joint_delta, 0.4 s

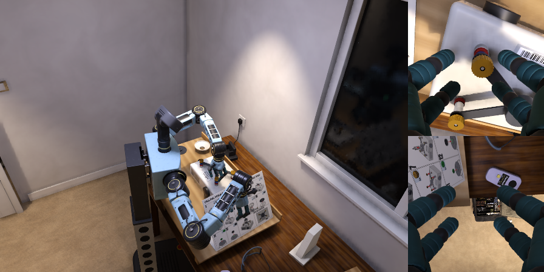R joints 111 90 -83 123 106 -113 114, 335 -370 405, 0 0 -100, 20 -98 0, 38, tips 19 -27 131, 19 28 131, -19 27 131, -19 -27 131. L joints 98 27 -98 116 -86 82 -147, 366 35 260, 0 0 -100, -57 82 0, 40, tips 19 28 131, 19 -28 131, -19 -25 131, -19 25 130. Torso joints 759. Base. Camera -114 -1277 1607, 23 77 -60, 96 -27 3

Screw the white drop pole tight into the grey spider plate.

R500499500500501500501501i500500500m500500500r500500500 L489282519468498495699500t500500500i500499500m500498500r500502501 B500500500
